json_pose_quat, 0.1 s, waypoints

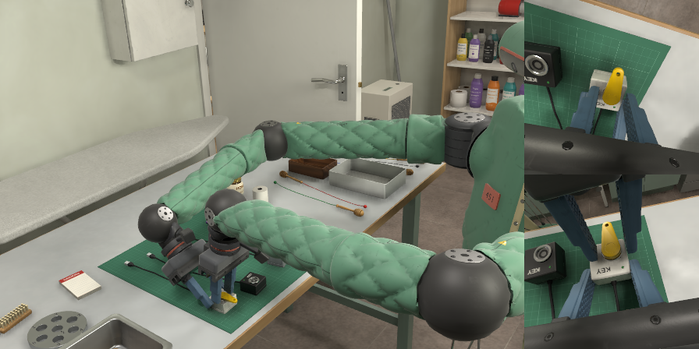R 824 -94 20, -43 60 -67, 81 59 0, 44. L 812 -68 44, 10 -14 -99, 81 59 0, 32. Camera 998 924 750, -26 -88 -40, -95 31 -6
{"right": {"position": [0.824, -0.094, 0.020], "rotation": [0.361, -0.414, -0.815, -0.186], "gripper": 0.044}, "left": {"position": [0.812, -0.068, 0.044], "rotation": [0.077, 0.453, 0.887, -0.039], "gripper": 0.032}}

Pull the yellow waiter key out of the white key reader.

{"right": {"gripper": 0.030}, "left": {"position": [0.812, -0.067, 0.045], "gripper": 0.000}}
